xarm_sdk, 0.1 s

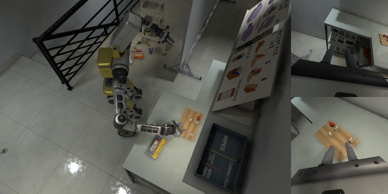R 487 -478 124, 66 34 -66, 46 -89 0, 36. L 469 268 231, 76 -30 -57, -37 -93 0, 36. Base. Camera 262 -1016 1439, -2 52 -85, 100 -1 -3
right.set_servo_cartesian([486.7, -477.9, 124.0, -179.9, -48.4, 27.3])
right.set_gripper_position(276)
left.set_servo_cartesian([469.3, 267.9, 231.2, -179.7, -54.9, -22.2])
left.set_gripper_position(277)
base.move(0.0, 0.0, 0.0)

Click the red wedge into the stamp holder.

right.set_servo_cartesian([523.0, -453.3, 118.0, -179.9, -47.7, 19.1])
left.set_servo_cartesian([469.4, 267.9, 231.2, -179.8, -54.9, -22.2])
